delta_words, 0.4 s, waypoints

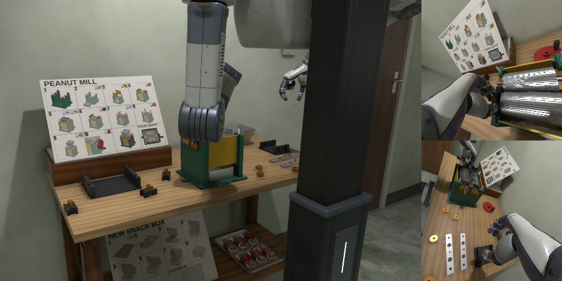R 336 213 1392, -1 100 0, -100 -1 5, 39, tips 15 20 124, 23 73 125, 6 73 125, -10 41 66, -22 39 59. L -39 296 1129, -2 100 1, 90 2 -44, 9, tips 15 -34 125, 24 -59 126, 6 -57 125, -10 -41 62, -21 -39 56. Base. Camera 1261, 0 28 96, 100 -1 0

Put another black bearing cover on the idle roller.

R right 0t500500500r500500500l500500500 L up 18 open 8t500504500i500496500m500494500r500500502l500500502
